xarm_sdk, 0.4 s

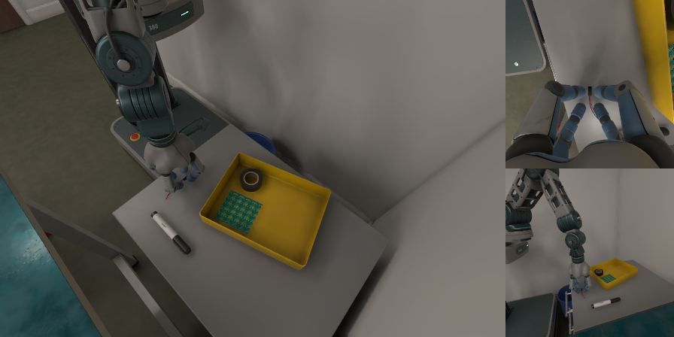R 497 -228 24, 0 0 -100, 60 -80 0, 28, tips 0 -23 157, 23 0 157, 0 23 157, -23 0 157. Camera 845 -343 574, -35 40 -85, 74 68 2
arm.set_servo_cartesian([496.8, -227.7, 24.1, -179.9, 0.1, 37.2])
arm.set_gripper_position(147)
arm.move_thumb(0.0, -23.4, 157.3)
arm.move_index(23.3, 0.0, 157.3)
arm.move_middle(0.0, 23.3, 157.3)
arm.move_ring(-23.4, 0.0, 157.3)

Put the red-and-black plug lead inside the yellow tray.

arm.set_servo_cartesian([496.9, -227.8, 13.9, -180.0, 0.0, 37.2])
arm.set_gripper_position(149)
arm.move_thumb(0.0, -23.3, 156.6)
arm.move_index(23.9, 0.0, 156.8)
arm.move_middle(0.0, 23.9, 156.8)
arm.move_ring(-23.9, 0.0, 156.8)
